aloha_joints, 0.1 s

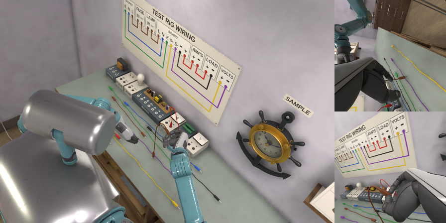R joints 52 34 -49 123 38 -52 91, 491 14 254, 3 87 -50, 100 0 5, 1, tips 18 34 106, 19 56 108, 6 45 64. L joints 33 57 -38 137 57 -58 -40, 416 153 136, 56 0 -83, 0 100 0, 16, tips 15 -25 125, 15 -69 125, 6 -43 74. Torso joints 296. Base. Camera -49 -419 1136, 52 44 -73, 74 -65 13
[0.576, 0.988, -0.660, 2.388, 0.991, -1.009, -0.695, 0.17, 0.015, -0.025, 0.125, 0.015, -0.069, 0.125, 0.006, -0.043, 0.074, 0.904, 0.586, -0.858, 2.139, 0.657, -0.912, 1.596, 0.01, 0.018, 0.034, 0.106, 0.019, 0.056, 0.108, 0.006, 0.045, 0.064, 0.296, 0.000, 0.000, 0.000]

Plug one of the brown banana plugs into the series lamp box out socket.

[0.576, 0.987, -0.661, 2.388, 0.990, -1.010, -0.694, 0.17, 0.015, -0.025, 0.125, 0.015, -0.068, 0.125, 0.006, -0.044, 0.074, 0.903, 0.587, -0.858, 2.139, 0.657, -0.910, 1.595, 0.00, 0.018, 0.037, 0.105, 0.019, 0.053, 0.106, 0.006, 0.045, 0.064, 0.296, 0.000, 0.000, 0.000]
